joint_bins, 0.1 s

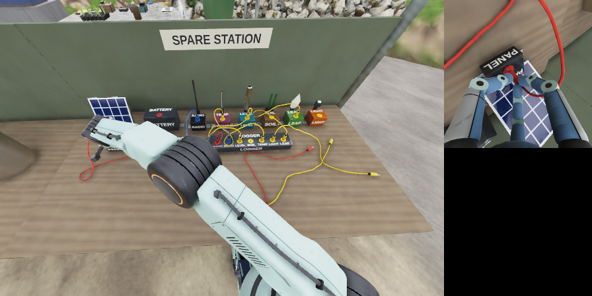R joints -55 54 50 -27 27 25, 493 673 75, 48 51 -71, 51 49 70, 9, tips 0 -18 146, 8 4 145, -9 4 145. Torso joints 141. Base. Head -3 54. Camera 57 206 582, 58 -3 -81, -5 -100 0

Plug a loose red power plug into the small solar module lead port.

128 128 128 128 128 128 0 128 128 128 128 128 128 128 128 128 128 128 128 128 128 128
